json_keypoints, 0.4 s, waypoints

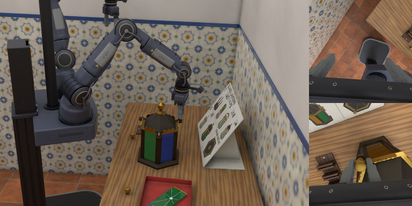R 532 -279 204, 1 0 -100, -55 -84 0, 25. L 342 349 472, 0 0 -100, 22 -98 0, 110. Camera -126 -1804 1040, 30 86 -43, 95 -31 4
{"right": {"points": [530.9, -278.8, 324.0, 544.0, -260.3, 204.0, 519.4, -297.7, 203.9]}, "left": {"points": [341.9, 349.3, 591.6, 355.6, 285.7, 471.6, 327.5, 412.6, 471.5]}}

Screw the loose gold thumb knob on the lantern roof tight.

{"right": {"points": [530.2, -278.0, 324.3, 550.2, -278.3, 204.3, 510.6, -278.4, 204.2]}, "left": {"points": [341.7, 349.4, 591.5, 355.4, 285.7, 471.6, 327.3, 412.7, 471.4]}}
